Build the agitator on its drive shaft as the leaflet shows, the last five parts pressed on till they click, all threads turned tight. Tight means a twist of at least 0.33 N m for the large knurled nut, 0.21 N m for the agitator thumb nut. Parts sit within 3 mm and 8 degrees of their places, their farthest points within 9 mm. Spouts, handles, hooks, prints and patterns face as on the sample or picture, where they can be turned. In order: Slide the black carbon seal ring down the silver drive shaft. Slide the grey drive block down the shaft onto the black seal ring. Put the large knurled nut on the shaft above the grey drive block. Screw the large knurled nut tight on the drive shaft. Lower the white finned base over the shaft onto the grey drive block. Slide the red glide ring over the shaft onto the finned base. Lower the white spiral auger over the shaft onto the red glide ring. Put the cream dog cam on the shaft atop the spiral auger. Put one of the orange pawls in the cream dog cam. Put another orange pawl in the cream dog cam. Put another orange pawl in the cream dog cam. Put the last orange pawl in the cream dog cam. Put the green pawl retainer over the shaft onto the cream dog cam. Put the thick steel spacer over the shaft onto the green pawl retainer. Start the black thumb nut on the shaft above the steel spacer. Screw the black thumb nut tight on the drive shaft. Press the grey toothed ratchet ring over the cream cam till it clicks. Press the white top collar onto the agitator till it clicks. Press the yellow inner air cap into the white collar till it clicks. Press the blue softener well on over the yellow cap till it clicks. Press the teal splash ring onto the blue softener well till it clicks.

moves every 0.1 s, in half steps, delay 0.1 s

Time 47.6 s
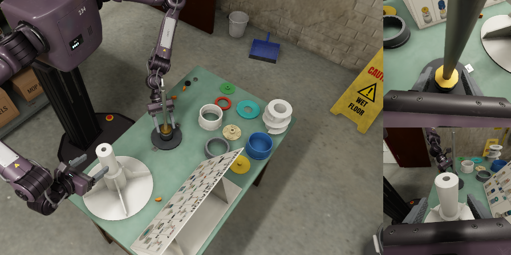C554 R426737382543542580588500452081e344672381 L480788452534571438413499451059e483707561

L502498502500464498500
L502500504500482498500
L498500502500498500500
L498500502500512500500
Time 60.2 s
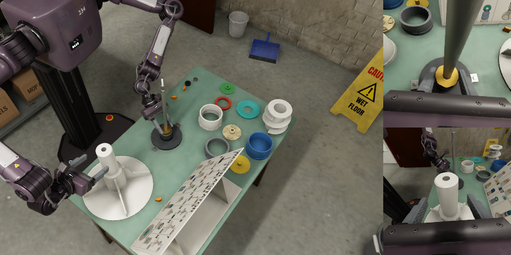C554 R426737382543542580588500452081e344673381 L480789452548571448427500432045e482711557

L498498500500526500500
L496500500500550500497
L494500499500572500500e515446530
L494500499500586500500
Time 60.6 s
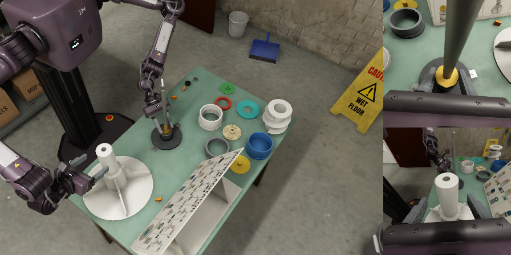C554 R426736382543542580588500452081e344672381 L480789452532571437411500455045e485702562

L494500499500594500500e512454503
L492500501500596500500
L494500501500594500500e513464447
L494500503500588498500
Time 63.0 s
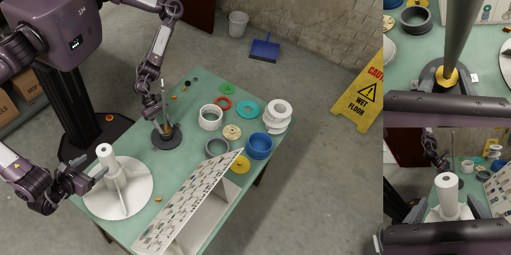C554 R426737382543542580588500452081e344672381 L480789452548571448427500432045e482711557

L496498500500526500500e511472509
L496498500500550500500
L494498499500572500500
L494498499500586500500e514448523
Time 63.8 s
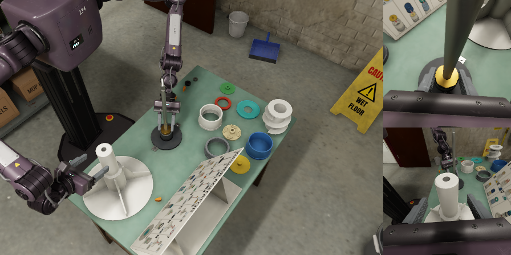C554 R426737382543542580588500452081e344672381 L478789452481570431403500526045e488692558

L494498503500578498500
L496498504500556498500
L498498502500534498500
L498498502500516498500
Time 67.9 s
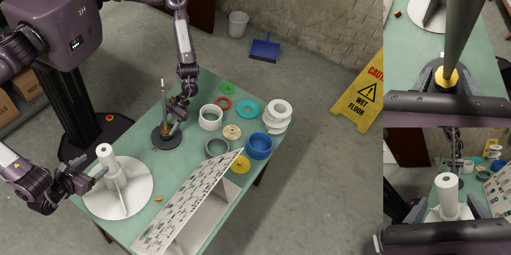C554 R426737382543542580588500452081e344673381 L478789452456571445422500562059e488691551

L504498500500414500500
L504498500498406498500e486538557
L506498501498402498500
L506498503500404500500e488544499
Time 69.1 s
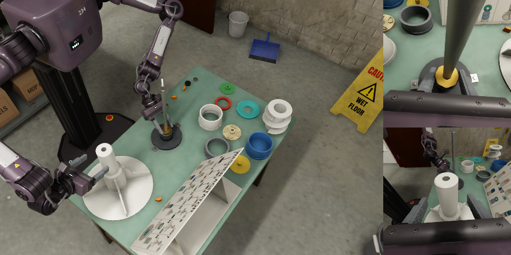C554 R426737382543542580588500452081e344673381 L480789452548571448426500433045e482710558

L494500499500550500497e514458519
L494500499500572500500
L494500499500586500500
L492500501500592500500e514450503
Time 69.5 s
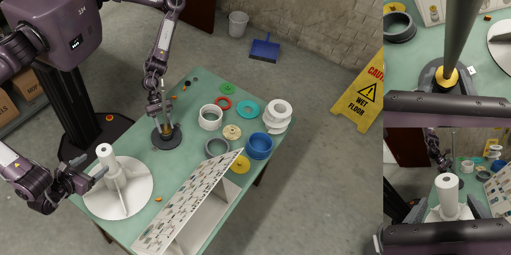C554 R426737382543542580588500452081e344672381 L479789452521571432404500471045e485700564

L492500501500596500500
L492500503502594500500
L494500503500588498500
L494500503500578498500e505476410
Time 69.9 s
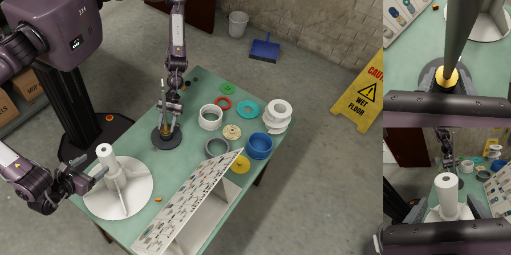C554 R426737382543542580588500452081e344673381 L478789452470571436409500542045e488692554

L496500504500556500500
L498498502500534500500
L498498502500514498500
hold
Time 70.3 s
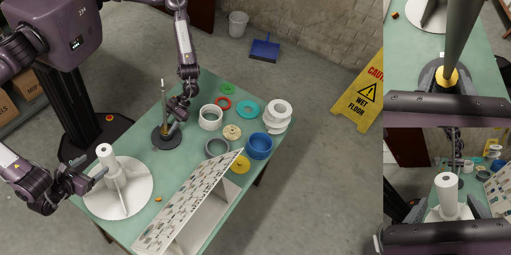C554 R426737382543542580588500452081e343673381 L478789452448570452432500573045e488689543

hold
hold
L500498502500498500514
L500500502500494500500
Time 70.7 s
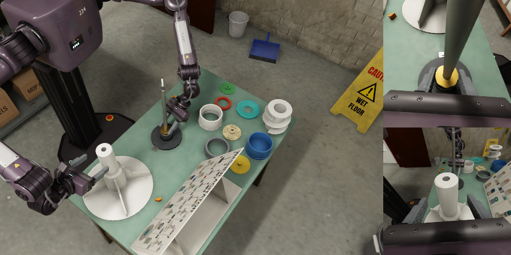C554 R426737382543542580588500452081e344673381 L478789452448571452432500573045e488689543

L500500502500488500500
L500500502500478500500
L500498500500454500500
L502498500500430500500e497520576
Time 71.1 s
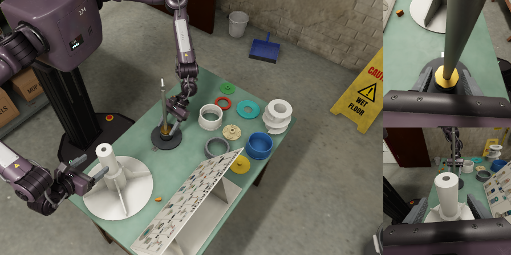C554 R426737382543542580588500452081e344673381 L478790452459571442418500557059e488691551

L504498500498414500500
L504498500498406498500e489532555
L506500501500404498500
L506498501500404500500
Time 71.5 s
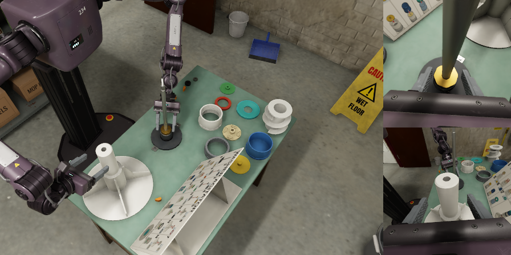C554 R426737382543542580588500452081e344673381 L478789452506571430400500492059e486698563

L508500505500410500500e488550479
L505500507500420498484e488550463
L504498504500442498500
L502498504500464500500
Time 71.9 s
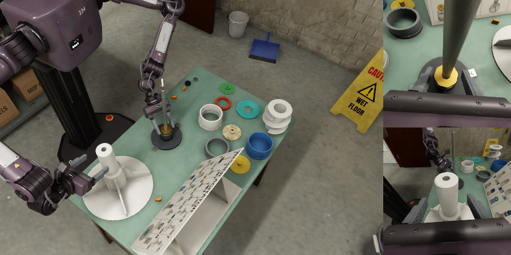C554 R426737382543542580588500452081e344673381 L479789452544571445422500438059e483709558

L502498502500482500500
L500500502500496498500
L496498500500512500500
L496500500500528500500
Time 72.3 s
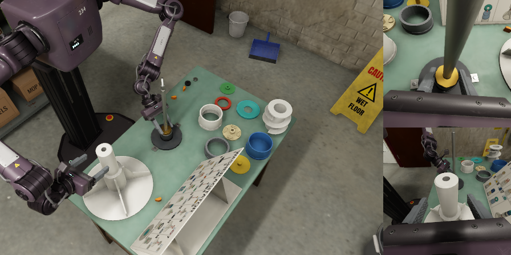C554 R426737382543542580588500452081e344673381 L480789452547571447425500434045e482711558

L496500500500552500497e516454522
L494500497500572500500
L494500499500586500500e514446521
L492500499500594500500
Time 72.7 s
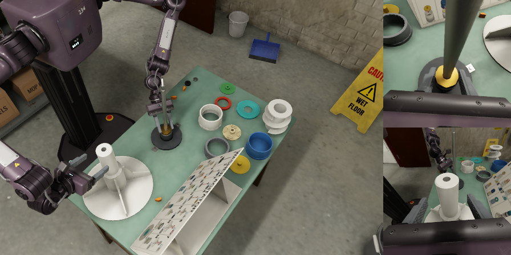C554 R426736383543542580588500452081e344672381 L479790452515571431402500480045e485700563

L492500501500596500500
L492500501500594500500e513464447
L492500503500588500500e512468421
L494500503500578500500e505478410
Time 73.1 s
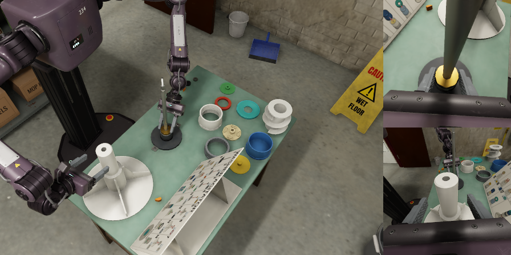C554 R426737382543542580588500452081e344672381 L478790452465570438413500549045e488691554

L494500501500556500500
L498498504500536498500
L500498504500518498500
L500498502500508498492
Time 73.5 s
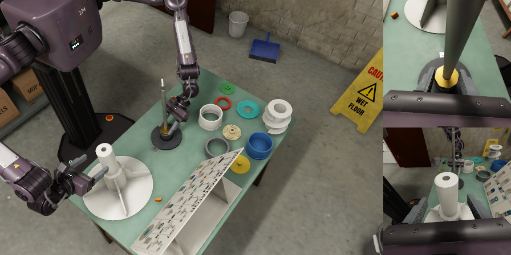C554 R426737382543542580588500452081e344673381 L477790452449571451431500572048e488689543

hold
L500498502500502500504
hold
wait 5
L500498504500512500500
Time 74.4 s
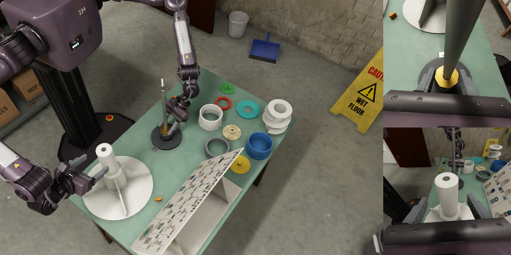C554 R426737382543542580588500452081e344672381 L477790452449571451431500573048e488689543

L500498504500520500500e495510471
L500500504500524500500
L500498504500522500500
L502498504500516498500
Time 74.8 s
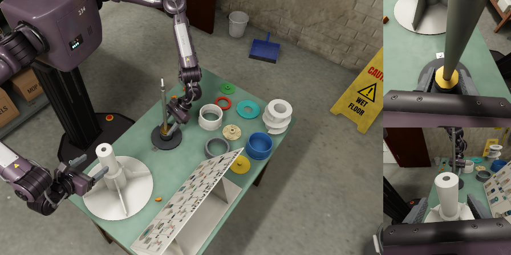C554 R426737382543542580588500452081e344672381 L477790452442571459441499581049e487690538

hold
hold
L500498502498500500510
L500498502498496500500
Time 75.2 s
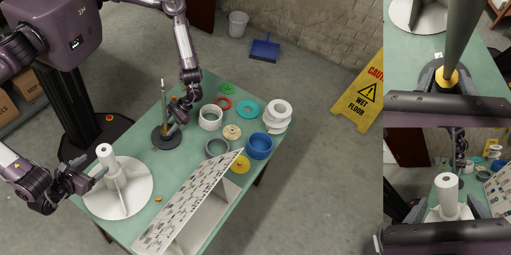C554 R426737382543542580588500452081e344672381 L477790452441571460443499582048e486690537

L502498502498488500500
L502500502500478498500
L500500502500456498500
L500498500500434500500
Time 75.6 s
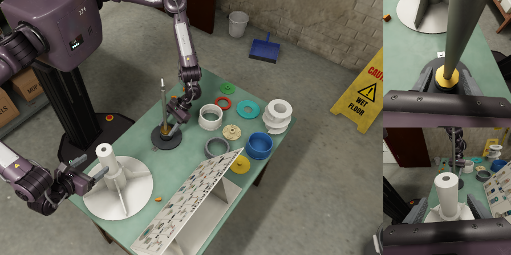C554 R426737382543542580588500452081e344672381 L478790452451571450429500570058e488691545

L502498502498424500500e497526590
L504498502498426500484
L502498500500444500500
L502498500500466500500
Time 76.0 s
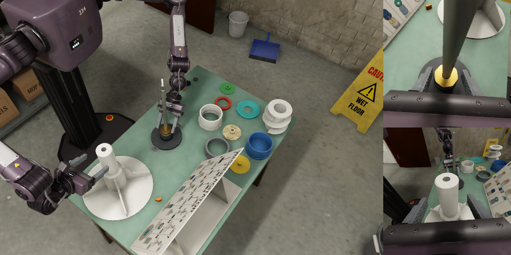C554 R426736382543542580588500452081e344673381 L478790452482571432403500526058e487696562

L502498500498486500500
hold
L498500504500510500500
L496500504500524500500
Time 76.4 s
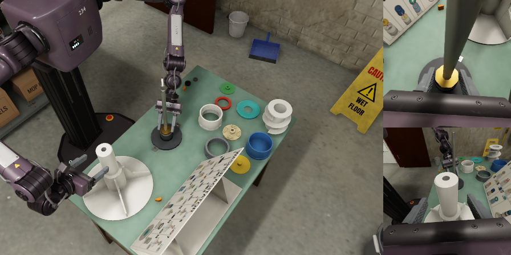C554 R426737382543542580588500452081e344673381 L478789452485571431402500522049e486697563

L496500502500544500492e508482459
L494500501500556500500
L496500504500546500504
L498500504500528498512
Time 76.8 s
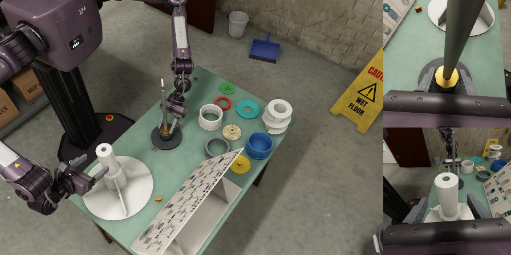C554 R426737382543542580588500452081e344672381 L478790452461570440416499554045e488693554

hold
L500498504500500498500
L502498502500490500500
L502498500500478500500
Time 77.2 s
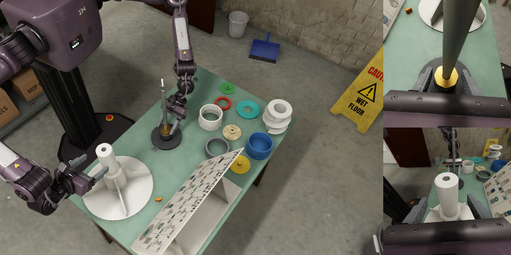C554 R426737382543542580588500452081e344672381 L478790452461571441417500555059e488693553

L500498500500456500500
L502498502500434500500e491524553
L504498502500426500500
L504498500498428500484e489528527
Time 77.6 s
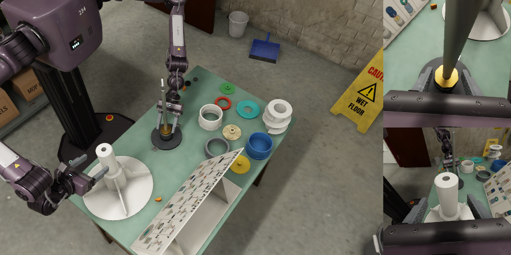C554 R426737382543542580588500452081e344673381 L478790452490571430401500514059e486698564

L504498502498444500500
L502498502500466500500
L502500502500484498500
L500500502500498498500
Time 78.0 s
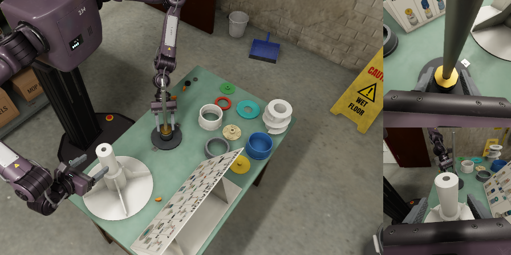C554 R426737382543542580588500452081e344673381 L479789452511571430401500484046e485702566

L496500502500512500500
L496500502500526500500
L494500503500550500495
L493500505500570500500e513468471
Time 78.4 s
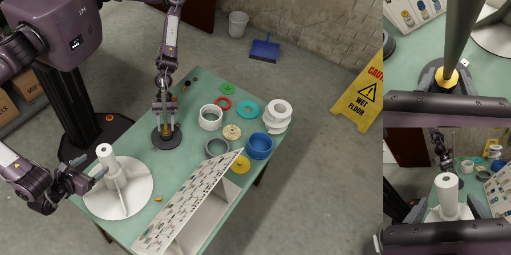C554 R426737382543542580588500452081e344673381 L479790452498571429400500503049e485700565

L494500503500580500500
L493500505500578498500
L495498506500558498492
L497498506500534498512
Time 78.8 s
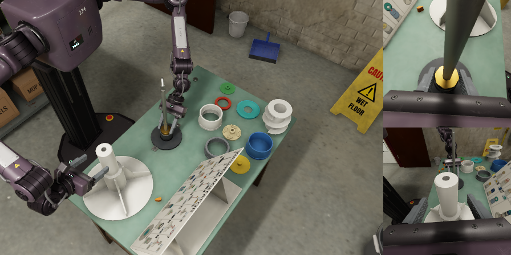C554 R426737382543542580588500452081e344673381 L478790452462570440415500553046e488694554

hold
L500498502500500500500
L500498502500492500500
L502498500500480498500
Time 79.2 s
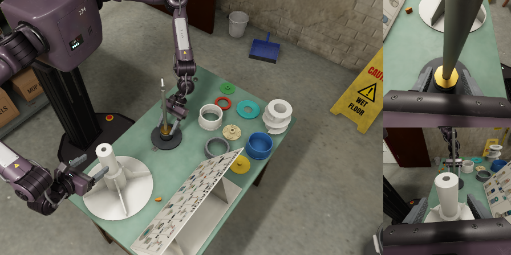C554 R426737382543542580588500452081e344673381 L478790452461571441416500555059e488694553

L500498500500456500500e497510536
L502498502500434500500
L504498502500426500500
L504498502498428500484
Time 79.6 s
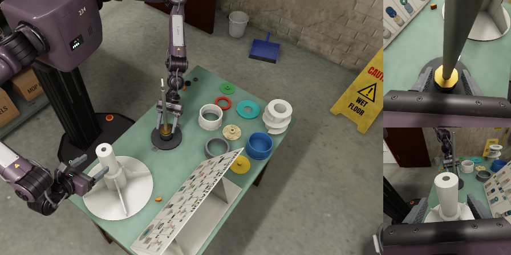C554 R426737382543542580588500452081e344673381 L478790452490571430401500514059e486698564

L504498502498444500500
L504498502500466500500e496512498
L502498502500484498500
L498500502500498498500
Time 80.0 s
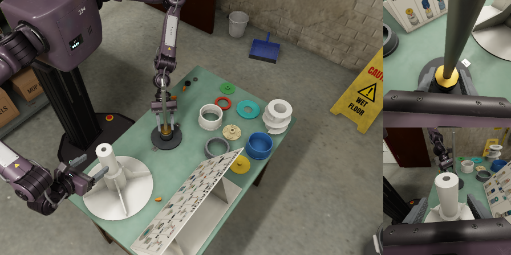C554 R426737382543542580588500452081e344672381 L479789452511571430401500484046e485701566

L496500500500512500500
L496500500500528500496
L494500501500550500500
L494500503500570500500
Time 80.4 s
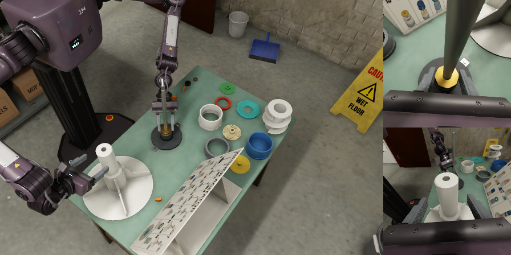C554 R426737382543542580588500452081e344672381 L479790452498571429400500503049e485699565

L494500503500580500500e515468449
L493500505500578500500
L495498506500558498492
L498498504500536498500
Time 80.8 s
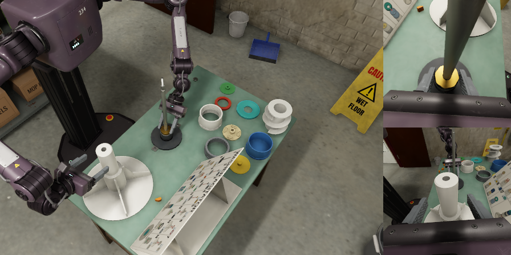C554 R426737382543542580588500452081e344673381 L478790452462570440415500553046e488694554

L498498504
L500498504500504500500
hold
L500498504500502500506
L500498504500504498500
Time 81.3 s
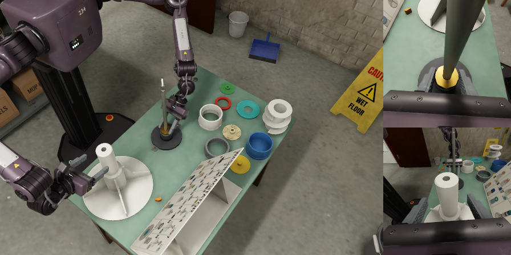C554 R426737382543542580588500452081e344673381 L478790452459570442419500558045e488693552

L498498504500510498500
L498498504500520500500
L498498504500526500500
L498498504500524500500
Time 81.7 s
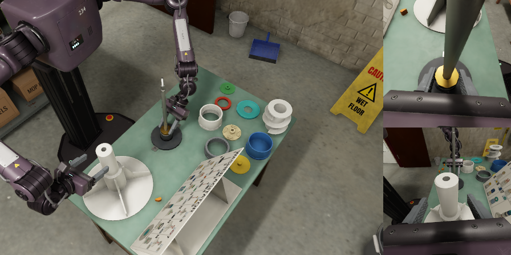C554 R426737382543542580588500452081e344673381 L478790452454571447425500566047e488692548

L498498502500516500500
hold
hold
R505502513
